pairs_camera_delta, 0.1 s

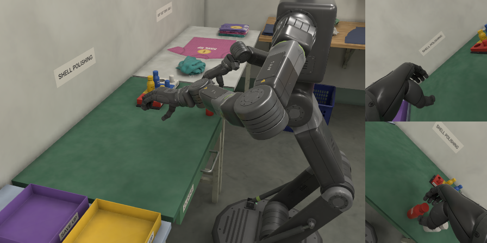R 125 -123 1550, -5 87 50, -99 -10 7, 44, tips 16 18 124, 22 76 126, 4 77 125, -12 77 122, -27 78 110. L -88 -36 1211, -41 63 66, 74 65 -16, 51, tips 15 -14 124, 21 -80 126, 4 -79 126, -12 -80 121, -28 -82 109. Base. Camera 1553, -1 -87 -50

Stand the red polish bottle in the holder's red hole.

R: position x=+0 y=+2 z=+1 grip=-1 thumb thumb_x=+0 thumb_y=+0 thumb_z=+0 middle middle_x=+0 middle_y=+0 middle_z=+0 ring ring_x=+0 ring_y=+0 ring_z=+0 little little_x=+0 little_y=-1 little_z=+0 | L: position x=+0 y=+0 z=+0 grip=-1 thumb thumb_x=+0 thumb_y=+1 thumb_z=+0 index index_x=+0 index_y=+0 index_z=+0 middle middle_x=+0 middle_y=+0 middle_z=+0 ring ring_x=+0 ring_y=-1 ring_z=+0 little little_x=+0 little_y=+0 little_z=+0 | base forward=+0 left=+0 turn_left=+0.0
